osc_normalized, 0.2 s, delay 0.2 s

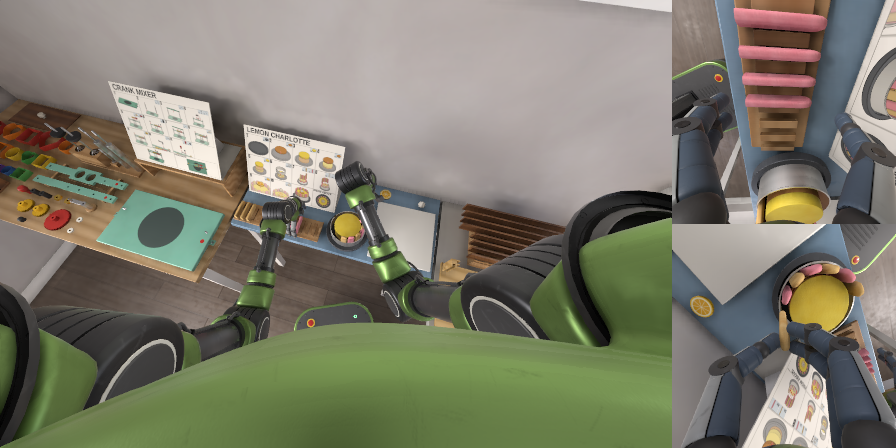R 515 -159 181, 1 1 -100, -64 77 0, 6, tips 0 -11 145, 12 11 147, -12 12 146. L 530 91 59, 4 -3 -100, 89 -44 5, 116, tips 0 67 145, 12 -66 147, -12 -66 147. Base. Camera 94 -9 933, 41 -6 -91, -14 -99 0

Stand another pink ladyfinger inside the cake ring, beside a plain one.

[0.000, 0.000, 0.000, 0.000, 0.000, 0.000, 1.00, 0.000, 0.000, 0.000, 0.000, 0.000, 0.000, 0.000, 0.000, 0.000, -0.002, 0.001, 0.001, 0.000, 0.000, 0.000, -0.85, 0.000, 0.000, 0.000, 0.000, 0.000, 0.000, 0.000, 0.000, 0.000, 0.000, 0.000, 0.000]
